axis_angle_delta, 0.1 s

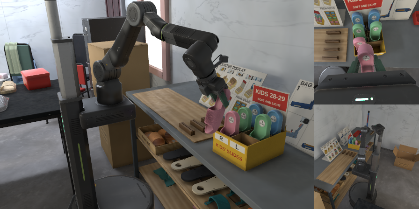R 342 -640 268, 54 5 -84, 9 -100 -1, 41. Base. Camera -258 -1415 621, 37 86 -35, 91 -41 -4

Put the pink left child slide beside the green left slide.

position: -0.8 -1.2 0.0; rotation: -0.83 -0.35 -0.43 1.2; gripper: 3.6
base: 0.0 0.0 0.0
